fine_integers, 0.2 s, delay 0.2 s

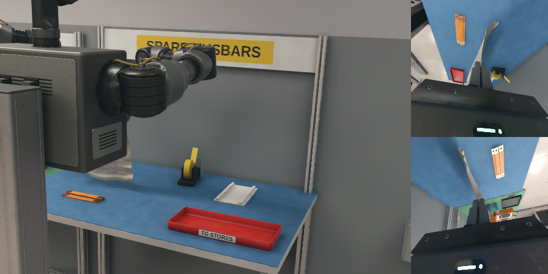R 558 124 1157, 6 48 -88, -100 9 -1, 2. L 569 348 1178, 2 -42 -91, 100 4 0, 2. Base. Camera -820 -798 1514, 89 38 -23, 40 -92 4
55815,12437,115706,-18382,20102,4580,203,56852,34788,117833,19352,20160,-4236,168,0,0,0

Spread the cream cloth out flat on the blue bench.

55330,12440,118810,-18665,20032,4577,121,56285,34765,121047,19518,20046,-4319,25,1,1,0
